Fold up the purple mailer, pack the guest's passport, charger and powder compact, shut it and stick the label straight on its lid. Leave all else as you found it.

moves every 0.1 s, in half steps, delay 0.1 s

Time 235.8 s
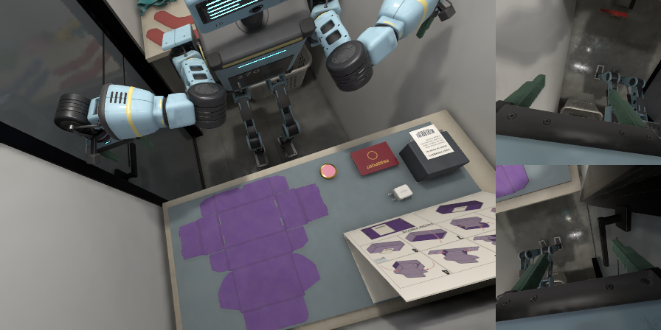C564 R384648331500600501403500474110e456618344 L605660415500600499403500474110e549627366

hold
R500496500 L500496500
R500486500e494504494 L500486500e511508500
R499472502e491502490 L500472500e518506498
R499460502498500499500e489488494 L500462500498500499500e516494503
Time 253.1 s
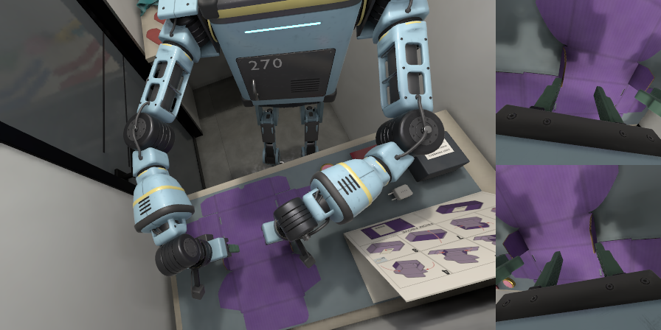C564 R453679258521598506406522474058e417618326 L493678267479597494406478475058e569626312

R447520583499500510500 L505520599504500489500
R445520589498500512506 L507520605503500486506
R444522591498500512500e418496564 L507522606505500487500e513514507
R444522591498500512506 L507522606504500489506
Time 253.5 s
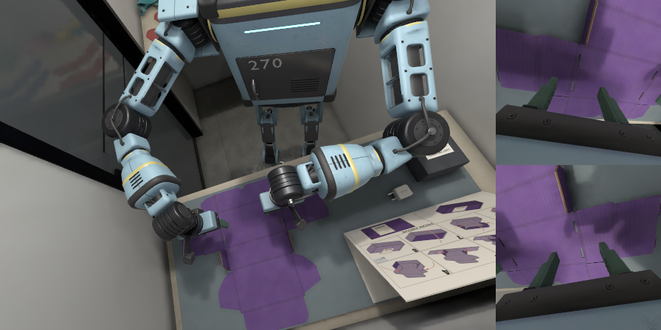C564 R441684276512599503404513474070e396620338 L494683289488599496404487474070e574630313

R443522590498500512500 L507520606504500489500
R456518569499498508500 L505516582503500491500
R480508533 L503508539
L502502507
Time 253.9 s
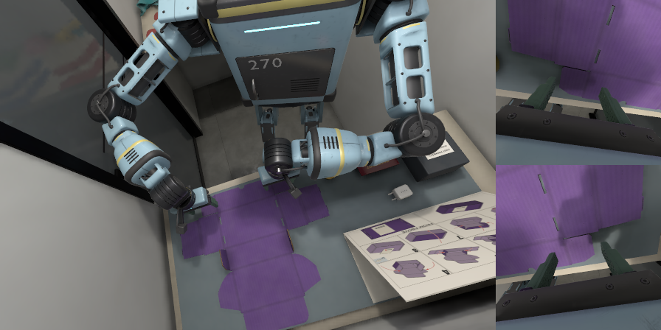C564 R430688293506600501404506474076e382619352 L495686308494600498404494474076e575634315

hold
hold
R500500500499500502500
L497500501
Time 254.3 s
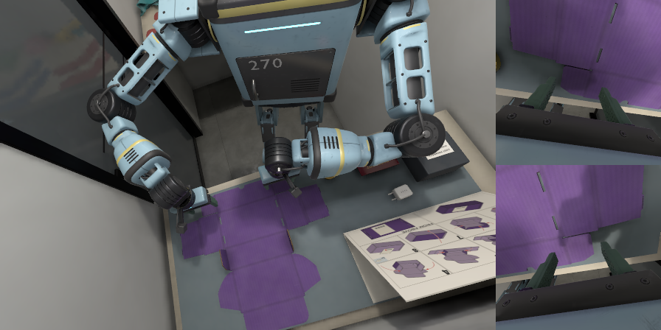C564 R431688293505600501404506474076e381619352 L496687308495600498404494474076e575634315

L497500501501500498500
hold
hold
hold
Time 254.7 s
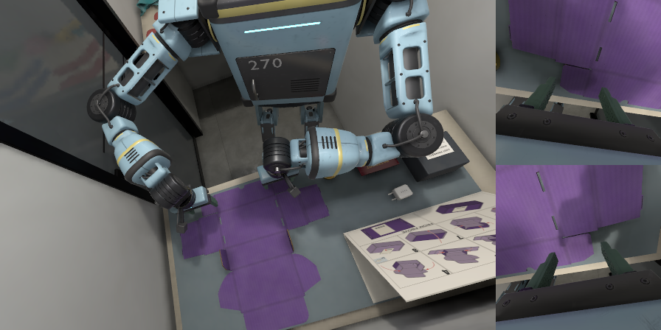C564 R431688293505600501404505474076e382619352 L495687308495600498404495474076e574634315

R505526504500502500500 L501528498500502500500
R510552508 L501552496
R508550507 L501550498501502503500
R504528501 L499528497
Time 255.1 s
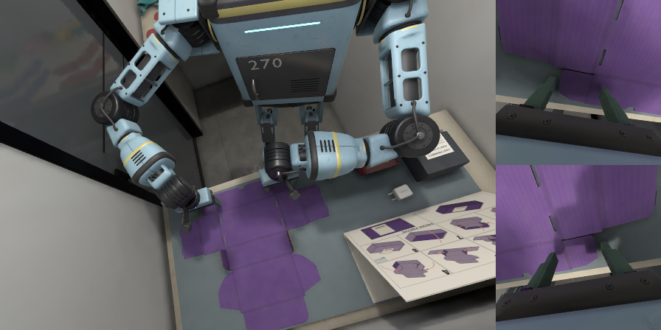C564 R432695294505600501403505474076e383623352 L495694308495600499403495475076e575638317

R506514502 L496514499
R509506503 L492504499
R511504504 L488502498500500500500
R509504503 L488502498
